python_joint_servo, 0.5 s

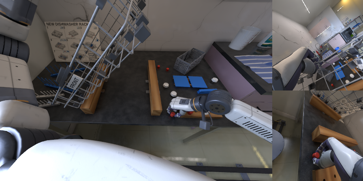R joints 57 58 -71 129 76 -56 -9, 392 -111 22, 0 0 -100, 26 97 0, 8, tips 15 29 124, 15 61 125, 6 44 66, -10 40 58, -21 40 53. L joints 101 55 -59 84 139 -69 -35, 527 188 478, 16 -59 -79, -20 77 -61, 0, tips 15 -43 123, 23 -48 125, 6 -45 122, -10 -43 56, -22 -42 51. Torso joints 568. Base. Camera 124 22 512, 59 17 -79, 28 -96 0
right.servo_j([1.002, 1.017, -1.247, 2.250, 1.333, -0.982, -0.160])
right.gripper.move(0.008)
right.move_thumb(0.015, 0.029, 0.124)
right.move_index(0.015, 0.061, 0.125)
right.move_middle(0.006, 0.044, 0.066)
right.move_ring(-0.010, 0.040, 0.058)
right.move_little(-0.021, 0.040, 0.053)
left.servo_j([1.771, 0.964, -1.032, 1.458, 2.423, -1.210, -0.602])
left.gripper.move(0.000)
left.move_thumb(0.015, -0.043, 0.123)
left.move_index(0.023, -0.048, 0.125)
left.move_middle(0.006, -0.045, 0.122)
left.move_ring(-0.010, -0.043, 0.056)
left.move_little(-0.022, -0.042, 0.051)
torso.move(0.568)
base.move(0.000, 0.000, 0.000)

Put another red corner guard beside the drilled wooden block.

right.servo_j([1.093, 1.018, -1.175, 2.184, 1.491, -1.064, -0.235])
right.gripper.move(0.000)
right.move_thumb(0.016, 0.041, 0.121)
right.move_index(0.017, 0.050, 0.122)
right.move_middle(0.006, 0.045, 0.062)
right.move_ring(-0.010, 0.042, 0.056)
right.move_little(-0.022, 0.042, 0.051)
left.servo_j([1.782, 0.960, -1.033, 1.455, 2.420, -1.214, -0.594])
left.move_thumb(0.020, -0.077, 0.104)
left.move_index(0.018, -0.029, 0.115)
left.move_middle(0.004, -0.034, 0.114)
left.move_ring(-0.010, -0.042, 0.056)
left.move_little(-0.021, -0.041, 0.051)
